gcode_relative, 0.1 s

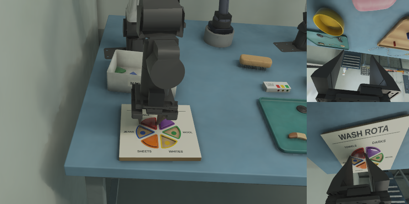R 405 -320 26, 18 -6 -98, 13 99 -4, 38. L 310 318 121, 62 -15 -77, 25 97 1, 75. Camera 897 -433 484, -76 18 -63, 19 98 7

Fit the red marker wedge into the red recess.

T1 G91 G1 X-0.3 Y0.8 Z11.7 A0.2 B-1.5 C0.0 S37.6
